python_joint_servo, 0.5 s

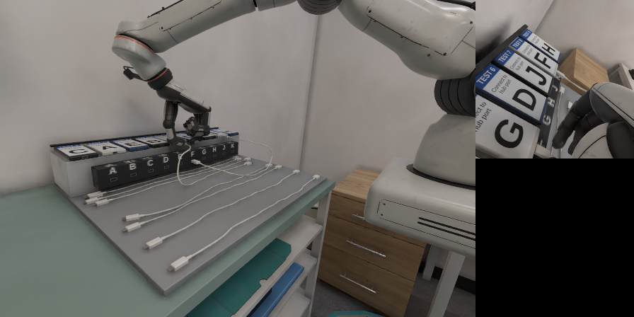R joints -29 54 59 -67 114 93, 671 205 98, -3 -3 -100, -12 -99 3, 4, tips 25 48 155, 25 86 157, 9 62 105, -14 57 94, -30 55 85. Torso joints 507. Base. Camera 122 628 254, 62 -74 -27, -76 -65 5
arm.servo_j([-0.514, 0.936, 1.024, -1.174, 1.997, 1.628])
arm.gripper.move(0.004)
arm.move_thumb(0.025, 0.048, 0.155)
arm.move_index(0.025, 0.086, 0.157)
arm.move_middle(0.009, 0.062, 0.105)
arm.move_ring(-0.014, 0.057, 0.094)
arm.move_little(-0.030, 0.055, 0.085)
torso.move(0.507)
base.move(0.000, 0.000, 0.000)

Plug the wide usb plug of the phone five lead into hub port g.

arm.servo_j([-0.524, 0.862, 1.092, -1.176, 2.010, 1.628])
arm.gripper.move(0.003)
arm.move_thumb(0.024, 0.050, 0.155)
arm.move_index(0.025, 0.083, 0.157)
arm.move_little(-0.030, 0.056, 0.084)
